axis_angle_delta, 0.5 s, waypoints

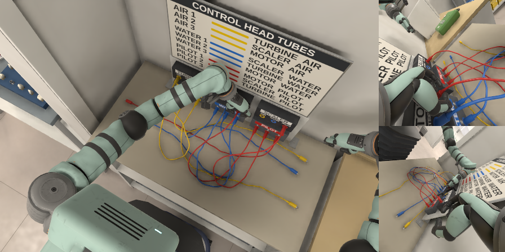R 561 -361 256, 15 0 -99, 1 100 0, 8, tips 15 25 90, 15 54 92, 5 36 62. L 573 -46 154, 4 0 -100, -11 99 0, 9, tips 15 -24 90, 14 -55 92, 5 -36 61. Base. Camera 99 -122 1130, 34 19 -92, 47 -88 -1

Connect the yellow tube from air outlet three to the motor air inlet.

right position: -2.7 0.1 -2.8; rotation: -0.04 -0.03 -1.00 8.3; gripper: 0.8; thumb: 0.0 0.0 0.0; index: 0.0 0.0 0.0; middle: 0.0 0.0 0.0
left position: -1.0 0.5 2.9; gripper: 0.9; thumb: 0.0 -0.1 0.0; index: 0.0 0.1 0.0; middle: 0.0 0.0 0.0
base: 0.0 0.0 0.0
